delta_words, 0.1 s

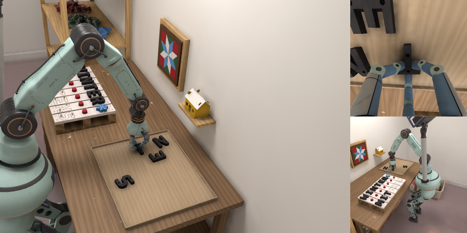R -77 1056 1219, 0 100 1, -100 0 -2, 17, tips 0 -16 146, 14 6 145, -15 8 146. Base. Camera 1077, 6 58 81, 100 -9 0

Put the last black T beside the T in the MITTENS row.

R close 15t500506498i492497496m510494495 B500500500
